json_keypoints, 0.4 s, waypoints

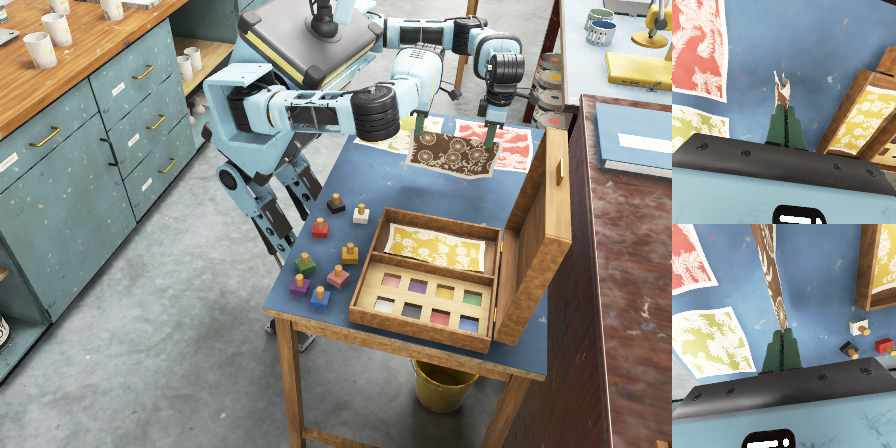R 374 73 187, 0 0 -100, 26 -97 0, 2. L 558 118 187, -1 0 -100, 26 -97 0, 2. Base. Camera 834 -1132 996, -38 63 -67, 86 52 0
{"right": {"points": [374.5, 72.4, 306.7, 371.3, 83.6, 186.7, 377.1, 61.9, 186.6]}, "left": {"points": [558.3, 118.6, 307.0, 560.5, 107.5, 187.0, 554.7, 129.0, 187.0]}, "base": [0.0, 0.0, 0.000]}

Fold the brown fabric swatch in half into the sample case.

{"right": {"points": [374.0, 71.5, 307.4, 370.7, 82.8, 187.5, 376.6, 60.9, 187.4]}, "left": {"points": [558.5, 118.8, 306.3, 560.8, 107.0, 186.4, 554.7, 130.0, 186.3]}, "base": [-0.1, 0.6, 0.000]}
